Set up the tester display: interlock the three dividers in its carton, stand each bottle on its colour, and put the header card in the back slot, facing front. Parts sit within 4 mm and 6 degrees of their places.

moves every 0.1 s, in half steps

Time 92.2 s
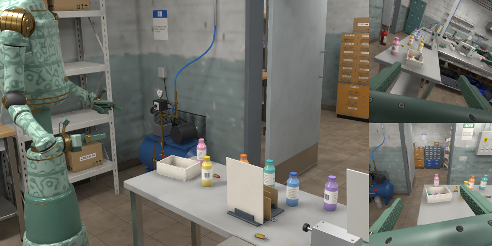C515 R407620660572507569568477430110e321582667 L399625789567513427429482431110e305572831

L500500500500500500490
L509496495498504502500
L519490488498508504480
L534484479495514508500
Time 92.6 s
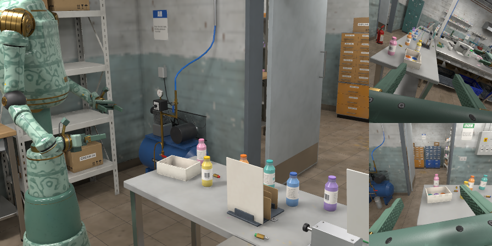C515 R407621660572507569568477430110e321582667 L401623787564513424427480435090e308572832

L549478472495520512490
L559472471497524516500
L565466474500526520490
L566462478504526522500
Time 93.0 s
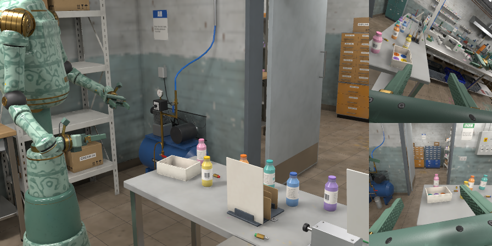C515 R407621660572507569568477430110e321582667 L413618782550517415420470447070e324571837

L566458486508526523490
L563454494514522523500
L562448500518518526490
L560442505522512524500
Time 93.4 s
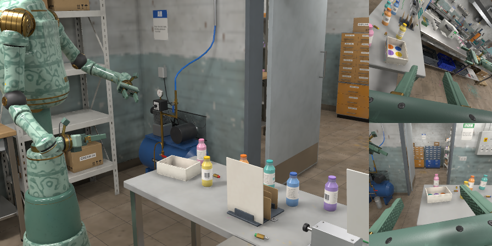C515 R407621660572507569568477430110e321582667 L429606780529535411419458458050e345562843

L557434513524508522490
L553428515526506520500
L549424516530502519500
L542418520533496515500
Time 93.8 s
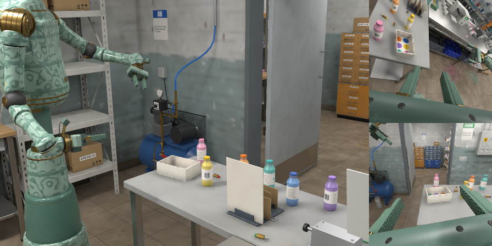C515 R407621660572507569568477430110e321582667 L440591784520557420424457451040e360548848

L534414519531492513500
L526412518531490511500
L520410518532488507500
L512408517530484505500
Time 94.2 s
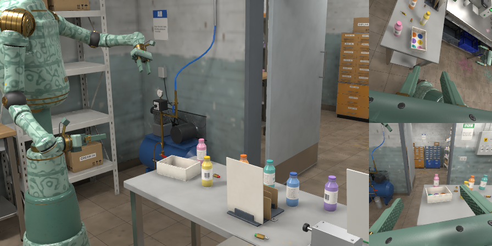C515 R407621660572507569568477430110e321582667 L446571788521575437432465435040e368533852

L505410516528482501500
L497414516528480499500
L488414517526478496500
L480420516523476492500
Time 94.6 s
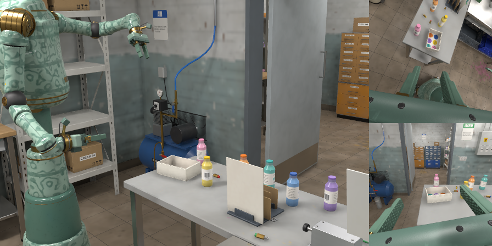C515 R407621660572507569568477430110e321582667 L445552792531585458443481420040e370520855

L476424516521474490500
L473432514517474490500
L473440512513476489500
L475452510509482489500
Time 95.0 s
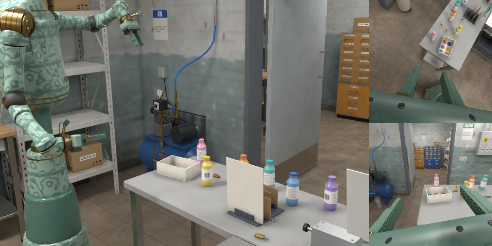C515 R407621660572507569568477430110e321582667 L439538795545586476459496409040e367511859

L481466508507486491500
L488480505505490494500
hold
hold
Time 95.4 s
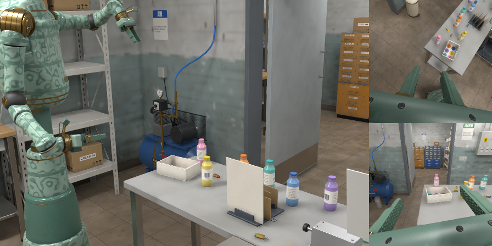C515 R407621660572507569568477430110e321582667 L437534796550585481464500407040e366509860

hold
hold
R504498500498500500500
R510500501496500500500
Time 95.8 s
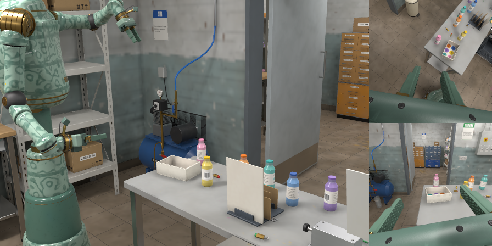C515 R407621660572508569568476431110e321582667 L437535796550585481464500407040e366509860

R518500504494500501500e505500494
R524500504492500501500e503500490
R530502505488500501500e507500489
R538502505486500499500e511500489
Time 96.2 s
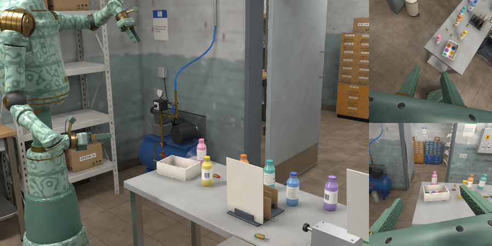C515 R413621661572513568569472433110e322582666 L437535796550585481464500407040e366509860

R544502506482500498500e513500487
R547502508478500500500e511500485
R553500509472500497500e514498483
R557500509468502495500e516498483
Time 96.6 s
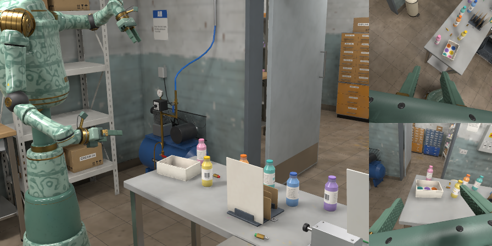C515 R425621663572524565568459439110e326582662 L437535796550585481464500407040e366509860

R561498510467502493500e516498481
R565494510463502491500e518496480
R565490512459502486500e518496480
R567484514455502482500e518494478
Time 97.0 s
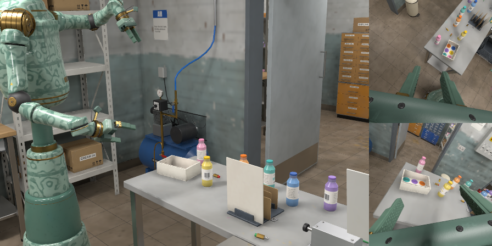C515 R439620665576535555563437454110e330581658 L437535796550585481464500407040e366509860

R567476514452504476500e518494476
R567464518448504471500e518492476
R562454524447502465500e520492476
R558442529448500459500e520492474
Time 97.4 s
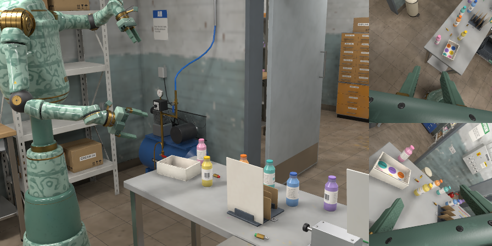C515 R454611670585534540544412483110e334579653 L437535796550585481464500407040e366509860

R551430537450500453500e521490472
R540416548451498447500e521488470
R525406558453496441500e519486470
R506396571458494436500e519486470
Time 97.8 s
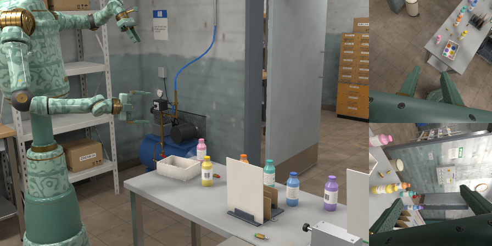C515 R461593681594510532504402519110e339577647 L437535796550585481464500407040e366509860

R483394579464494434500e519484466
R458388591468488429500e519480464
R434390590474486427500e521478464
R409392590481482426500e524476462
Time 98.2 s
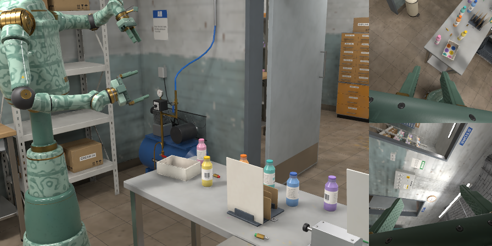C515 R450569701585470543453421538110e342574640 L437535796550585481464500407040e366509860

R386388588483478418500e530472463
R366382580484474410500e540468461
R355380571481470400500e554460461
R362392556475472395500e564454464
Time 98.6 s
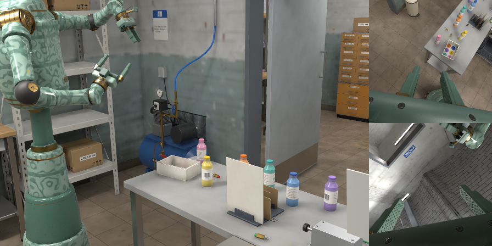C515 R425547716548436560412467534110e350567632 L437535796550585481464500407040e366509860

R378410543468478391500e571446468
R396434535464484386500e573440473
R415462526462488384500e570434476
R432486516462492384500e564430478
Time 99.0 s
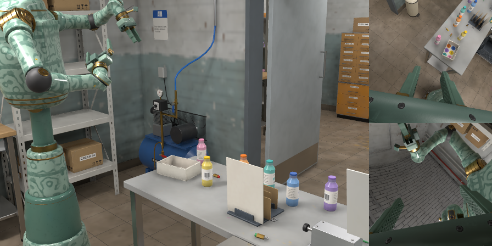C515 R400533725478447582421560517110e364555626 L437535796550585481464500407040e366509860

R451506506464494386500e556428477
R472522495466494388500e550426478
R493532485467494395500
R512536475467494399500
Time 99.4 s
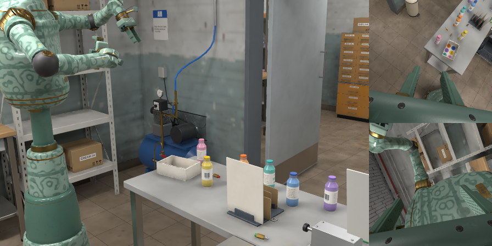C515 R395538723451501587490599493110e374539621 L437535796550585481464500407040e366509860

R529536467467492405500
R544530460468492413500
R554524455469494419500
R561514451471494423500
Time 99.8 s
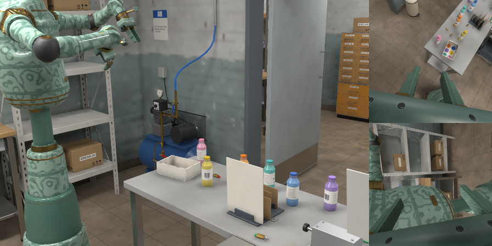C515 R404544715461546580546585474110e378526617 L437535796550585481464500407040e366509860

R563504450470496431500
R565496448472498437500
R565488448473498441500
R561482451474498449500
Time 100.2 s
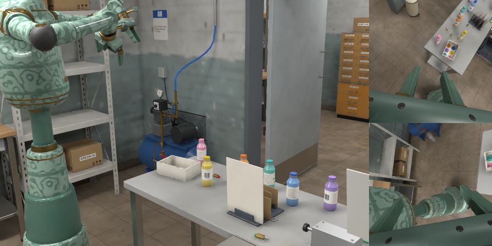C515 R419542703493576564582541460110e377516614 L437535796550585481464500407040e366509860

R554478455476498456500
R548478458479500462500
R539476463483500468500
R533478469486500475500
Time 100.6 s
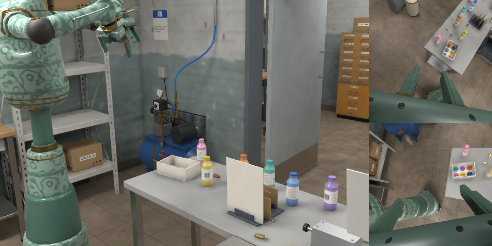C515 R430537694515584552589511457110e376510612 L437535796550585481464500407040e366509860

R524482476488502479500
R518486484491502485500
R511490491495500491500
R504496496498500496500
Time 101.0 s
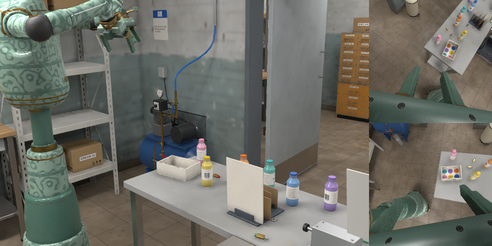C515 R433535691523585548590500456110e375507611 L437535796550585481464500407040e366509860

R500498498
hold
hold
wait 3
B501502498
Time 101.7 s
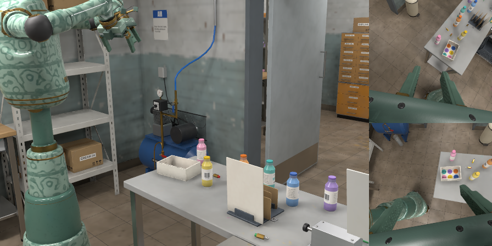C515 R433535690524585548590500455110e375507611 L437535796550585481464500407040e366509860

B502505496
B502508493
B503511491
B504514488
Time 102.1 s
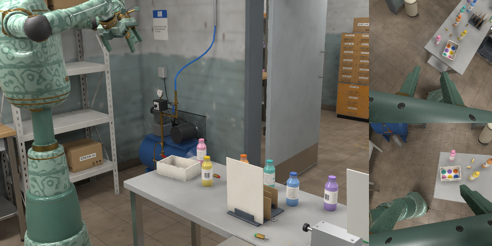C515 R433535691524585547589500454110e374507613 L439535796549585480462500407040e369509862

B506517486
B507519483
B507522481
B508525479
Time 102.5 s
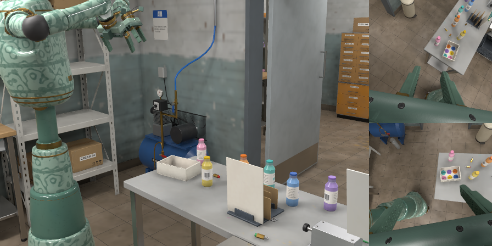C515 R433535694526585546587500450110e370507619 L443535799548585478458500409040e378509868

B510528477
B511531474
B511533472
B512536469
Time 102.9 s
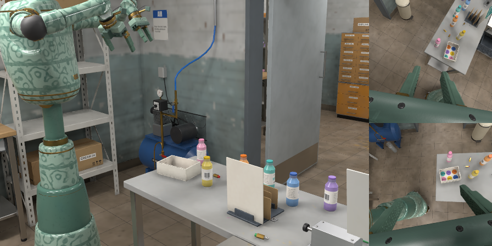C515 R433535699530585544582500443110e365507629 L453535803546585474451500413040e392509877

B513538467
B514541465
B515543463
B516545461
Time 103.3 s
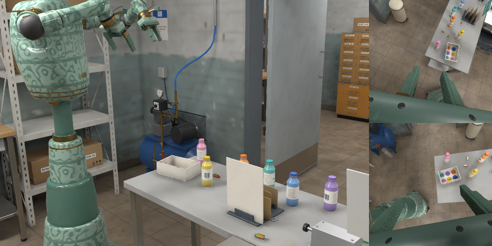C515 R434535705535585540575500434110e358507643 L464535806543585469442500419040e412509886

B517547460
B517550458
B518551456
B519553454
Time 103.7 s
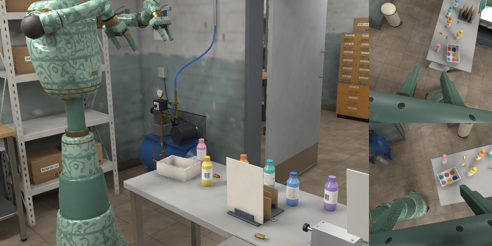C515 R436535713540585535566500425110e353507661 L479535809539585464432500427040e437509895

B520555453
B521557451
B522559449
B522560448
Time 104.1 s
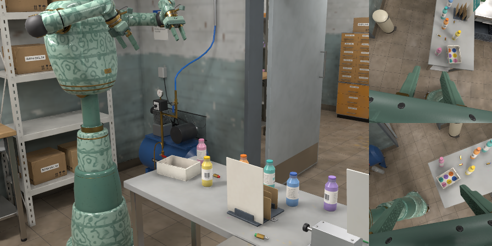C515 R440535721545585529555500416110e350507682 L496535810533585459422500438040e468509901

B522561448
R500500500 B523563446
B523563445
B524565444
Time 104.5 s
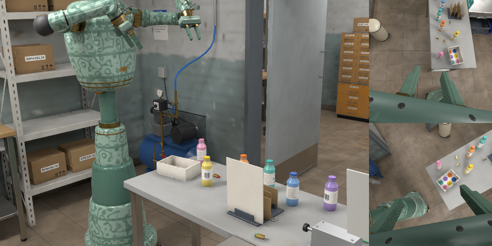C515 R445535730549585521540500408110e350507706 L515535808526585454412500452040e502509903

B524565444
B524566443
B525567442
B525567443
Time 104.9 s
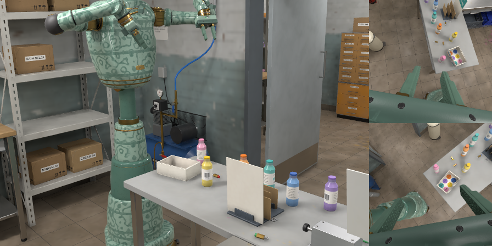C515 R452535737552585513524500403110e354507730 L535535802517585450405500468040e539509898

B525568442
B525568441
B525568441
B525568442
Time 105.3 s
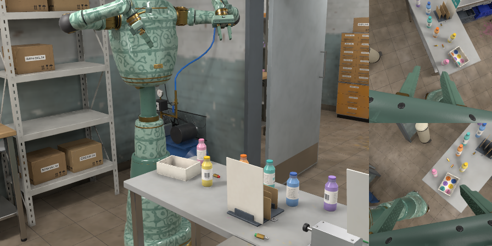C515 R460535743553585504508500400110e363507754 L552535794509585448401500483040e574509886

B526568441
B526568441
B525568441
B525567442
